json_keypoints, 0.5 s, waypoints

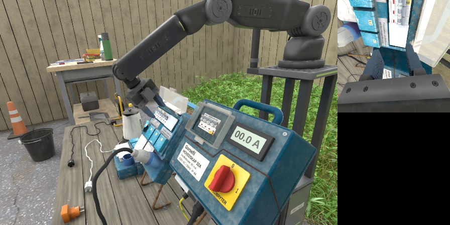R 476 -197 435, -53 2 -85, -83 -18 52, 46. Camera 695 407 654, -38 -86 -35, -90 43 -7
{"arm": {"points": [540.1, -199.6, 536.4, 503.6, -191.1, 417.8, 448.8, -203.1, 452.0]}}

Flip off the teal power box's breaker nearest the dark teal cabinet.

{"arm": {"points": [523.0, -254.1, 521.0, 487.9, -254.0, 401.6, 432.0, -254.2, 436.1]}}
